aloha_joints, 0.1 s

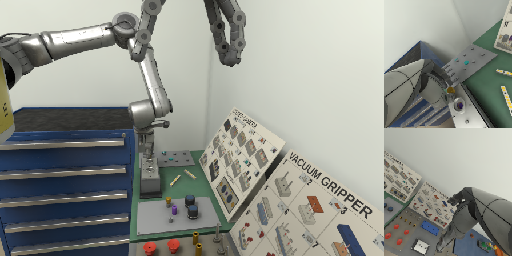R joints 81 84 -40 98 -93 92 -146, 569 -336 499, 0 0 -100, 100 0 0, 104, tips 9 -10 133, 25 112 135, 7 113 135, -11 113 131. L joints 104 39 -127 102 -91 75 -17, 525 230 87, 0 1 -100, -8 -100 0, 22, tips 16 -33 133, 25 -70 135, 6 -72 134, -11 -45 67. Torso joints 792. Base. Camera 516 -672 509, 19 93 -32, 98 -19 4
[1.813, 0.683, -2.225, 1.776, -1.584, 1.309, -0.301, 0.21, 0.016, -0.033, 0.133, 0.025, -0.070, 0.135, 0.006, -0.072, 0.134, -0.011, -0.045, 0.067, 1.418, 1.474, -0.693, 1.718, -1.623, 1.610, -2.546, 1.00, 0.009, -0.010, 0.133, 0.025, 0.112, 0.135, 0.007, 0.113, 0.135, -0.011, 0.113, 0.131, 0.792, 0.000, 0.000, 0.000]

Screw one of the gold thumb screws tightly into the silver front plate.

[1.792, 0.686, -2.205, 1.706, -1.474, 1.354, -0.231, 0.26, 0.015, -0.027, 0.135, 0.025, -0.070, 0.135, 0.006, -0.070, 0.135, -0.011, -0.043, 0.071, 1.417, 1.474, -0.693, 1.717, -1.624, 1.610, -2.547, 1.00, 0.009, -0.010, 0.133, 0.025, 0.112, 0.135, 0.007, 0.113, 0.135, -0.011, 0.113, 0.131, 0.792, 0.000, 0.000, 0.000]
